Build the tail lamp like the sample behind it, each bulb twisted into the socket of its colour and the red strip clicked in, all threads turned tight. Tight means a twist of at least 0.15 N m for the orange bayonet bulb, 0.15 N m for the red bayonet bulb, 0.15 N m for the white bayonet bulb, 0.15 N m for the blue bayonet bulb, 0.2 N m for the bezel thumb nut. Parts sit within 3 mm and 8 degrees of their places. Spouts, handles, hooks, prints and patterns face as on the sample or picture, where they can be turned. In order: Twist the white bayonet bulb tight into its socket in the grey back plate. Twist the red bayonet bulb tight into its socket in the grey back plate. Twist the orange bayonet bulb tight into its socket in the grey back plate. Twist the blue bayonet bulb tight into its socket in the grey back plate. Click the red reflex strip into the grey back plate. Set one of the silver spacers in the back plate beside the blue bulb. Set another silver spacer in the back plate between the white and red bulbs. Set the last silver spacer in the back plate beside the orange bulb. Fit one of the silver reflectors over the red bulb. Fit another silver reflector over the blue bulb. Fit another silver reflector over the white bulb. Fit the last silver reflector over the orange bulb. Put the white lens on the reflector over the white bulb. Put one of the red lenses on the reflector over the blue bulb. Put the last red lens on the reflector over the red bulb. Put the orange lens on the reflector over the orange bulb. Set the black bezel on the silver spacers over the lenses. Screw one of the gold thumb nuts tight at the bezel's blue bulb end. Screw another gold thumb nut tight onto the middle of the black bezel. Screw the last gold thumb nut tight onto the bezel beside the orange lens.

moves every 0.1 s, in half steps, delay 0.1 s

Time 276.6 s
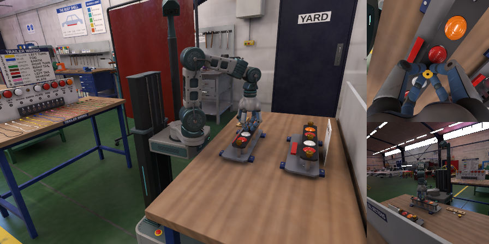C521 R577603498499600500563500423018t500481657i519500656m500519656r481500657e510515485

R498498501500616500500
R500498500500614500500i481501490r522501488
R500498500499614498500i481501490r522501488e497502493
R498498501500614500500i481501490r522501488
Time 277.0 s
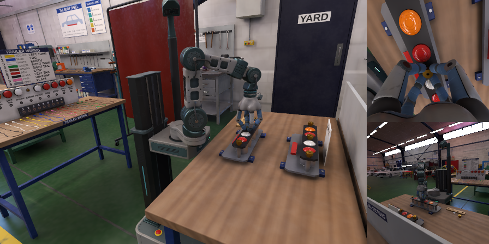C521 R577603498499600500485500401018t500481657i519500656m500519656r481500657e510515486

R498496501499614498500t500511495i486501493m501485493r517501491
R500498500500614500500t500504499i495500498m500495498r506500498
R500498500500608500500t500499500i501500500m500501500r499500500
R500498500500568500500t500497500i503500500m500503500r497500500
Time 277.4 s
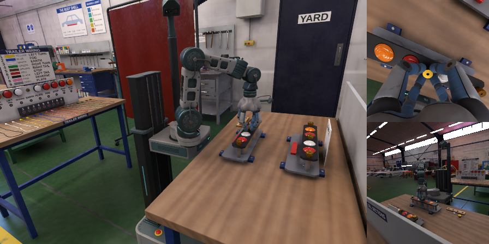C521 R577603498500600500417500444020t500480658i519500657m500519657r481500658e510515485

R500498500500526500500t500495499i505500499m500505499r495500499
Rt500492500i508500500m500508500r491500500
Ri506500500r493500500
Ri504500501m500504501r496500500
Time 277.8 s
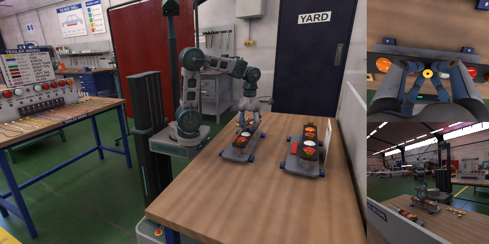C521 R577603498500600500407500463033t500474657i526500657m500526656r474500657e510515485

Rt500498500i503500501m500503501r497500500
hold
R500498500500492500500t500499500
R500498500500454500500
R500498500500412500500
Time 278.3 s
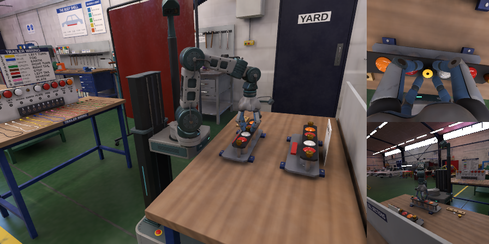C521 R577603498500600500408500461039t500471657i529500657m500529657r470500658e509515485

R500498500500390500500
R500498500500386500500
R500498500500386500500
R500500500500386500500
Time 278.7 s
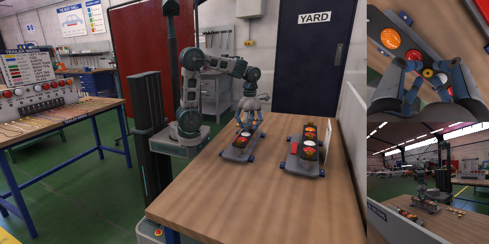C521 R577602498500600500457500410040t500470657i529500658m500529658r470500658e509515485

R500500500500386500500
R500500500500386500500
R500500500500384500500
R500500500500384500500
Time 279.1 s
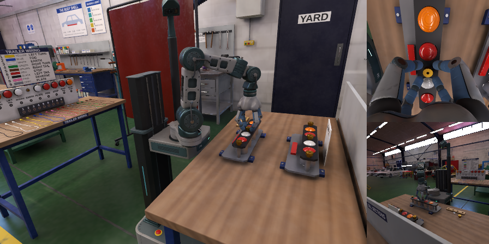C521 R577602498500600500538500407040t500470657i529500658m500529658r470500658e509515485

R500500500500386500500
R500500500500386500500
R500500500500386500500
R500500500500386500500
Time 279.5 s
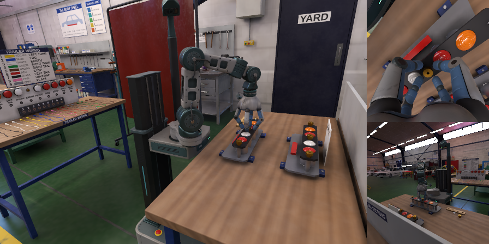C521 R577602498500600500594500467040t500470657i529500658m500529658r470500658e509515485

R500500500500386500500
R500500500500386500500
R500500500500386500500
R500500500500386500500
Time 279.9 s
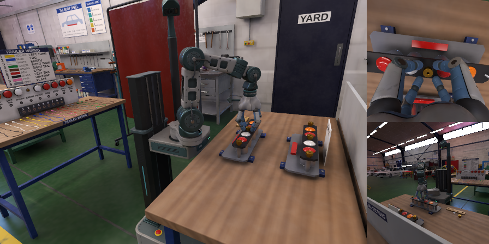C521 R577602498500600500588500547040t500470657i529500658m500529658r470500658e509515485

R500500500500386500500
R501500502500386500500
R501500502499386498500
R500500500499384498500
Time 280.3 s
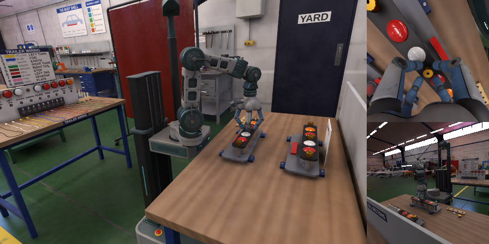C521 R577602498500600501524499597040t500470657i529500658m500529658r470500658e510515485

R498500501500384500500
R500502500500386500500
R500502500500386500500
R499502498499386498500t500505500i495500500m500495500r505500500
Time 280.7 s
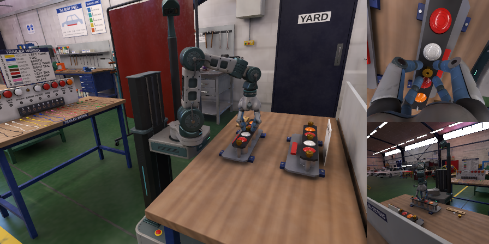C521 R577603498500600501444499583040t500470657i529500658m500529658r470500658e510515485

R500502500499386498500
R500502500500394500500t500505500i495500500m500495500r505500500
R500500500500432500500t500505500i495500500m500495500r505500500
R500500500500474500500t500505500i495500500m500495500r505500500
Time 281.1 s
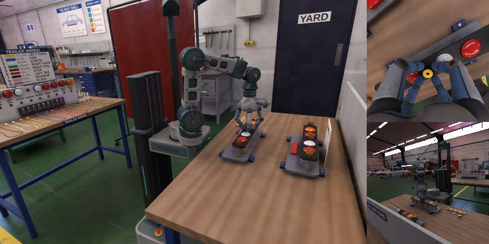C521 R577603498500600500401500516031t500475657i525500658m500525658r474500658e510515485

Rt500505500i495500500m500495500r505500500
R500500500t500505500i495500500m500495500r505500500
R500500500500508500500t500500499i499500500m500499500r505500500
R500500500500546500500t500504498i493500497m500493497r506500497
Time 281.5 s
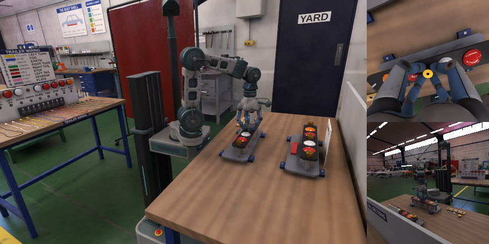C521 R577603498500600500400500504022t500480658i521500658m500521658r479500658e510515485

R500500500500588500500t500513493i481500490m500481490r518500490
R499500498500608500500t500520490i471500483m500472483r527500483
R500500500500610500500t500523487i466500477m500466477r533500478
R500498500500612500500
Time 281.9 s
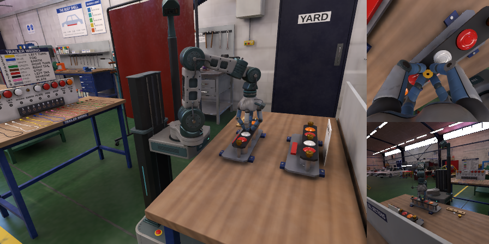C521 R577603498500600500415500553018t500481657i519500657m500519657r481500657e510515485

R500498500500612500500
R500498500500612500500
R500498500500612500500
R500498500500612500500e500506496
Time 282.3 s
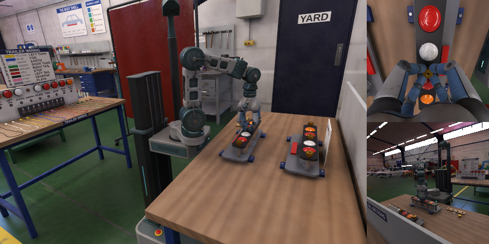C521 R577603498500600500481500598017t500482657i518500657m500518657r482500657e510515485

R500498500500612500500
R498498501500612500500
R500498500501612502500
R500498500500612500500
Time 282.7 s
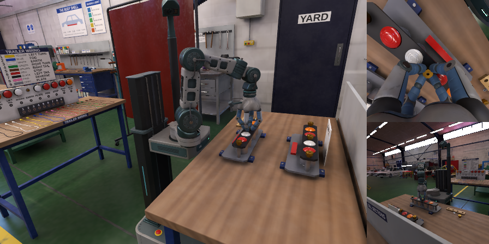C521 R577603498500600500559500581017t500482657i518500657m500518657r482500657e510515485

R500498500500612500500
R500498500500612500500
R500498500500612500500
R500496500500612500500
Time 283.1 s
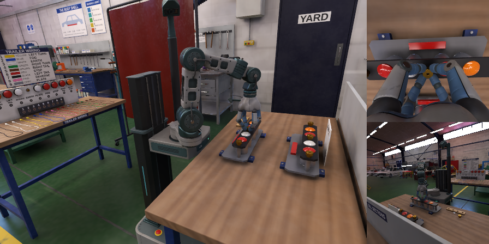C521 R577603498500600500599500513017t500482657i518500657m500518657r482500657e510515485

R500496500500612500500
R500498500500610500500
R500498500500612500500
R500496500500612500500
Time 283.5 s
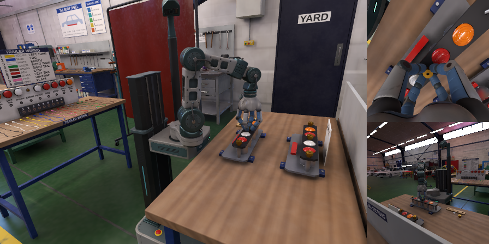C521 R577603498500600500577500437017t500482657i518500657m500518657r482500657e510515485

R500496500499612498500
R500496500499612498500
R500496500500612500500t500516491i474500484m500474484r525500484
R500496500500612500500t500515492i476500485m501476486r523500486
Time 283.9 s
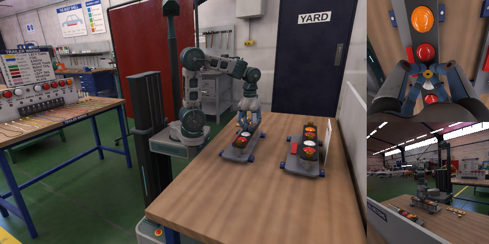C521 R577603498500600500507500400017t500482657i518500657m500518657r482500657e510515485

R500496500500614500500t500517491i473500483m501473484r526500484
R500496500500614500500t500519490i470500481m501470481r529500481
R500498500500606500500t500521488i467500478m501467478r532500478e497502493
R498498501500570500500
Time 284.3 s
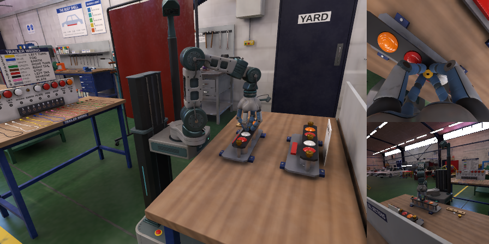C521 R577603498500600500433500426018t500482657i518500657m500519657r482500657e510515486

hold
R500498500i467500477
hold
Rt500516491i474500484m500474484r526500484
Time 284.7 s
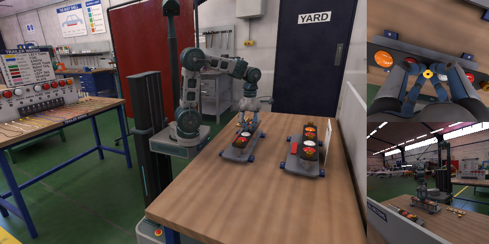C521 R577603498500600500414500448018t500482657i519500657m500519657r481500657e510515485

Rt500506498i491500496m500491496r509500496
R500494500t500499500i501500500m500501500r499500500
R500488500t500497500i503500500m500503500r497500500
R498480501t500495499i505500499m500505499r495500499
R498474501t500493499i507500499m500507499r493500499
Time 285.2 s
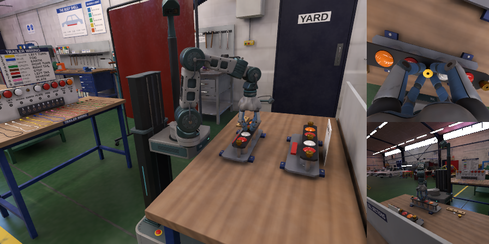C521 R577602498500600500414500449023t500479657i521500658m500521658r479500658e510515485

R500474500t500494500i506500500m500506500r494500500
R502484499t500497501
R500494500r499500501
hold
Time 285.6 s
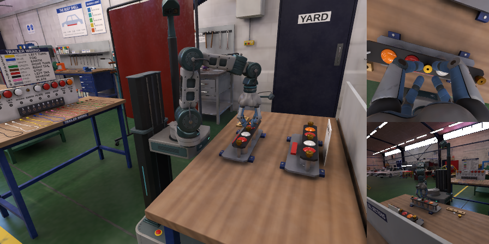C521 R577597498500600500414500450036t500473657i527500657m500527657r473500657e508515485

hold
R503488507t500499500i501500500r499500500
R508476518500494500500
R516476539500464500500
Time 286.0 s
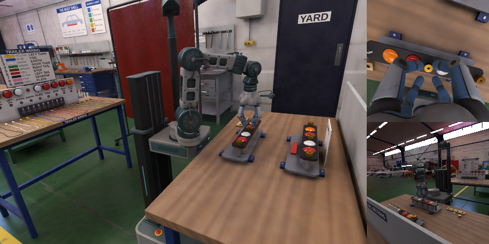C521 R577596499500600500414500449036t500472657i528500657m500528657r472500658e508515485

R524486557500430500500
R529496568500412500500
R532504569500408500500
R529510568500408500500
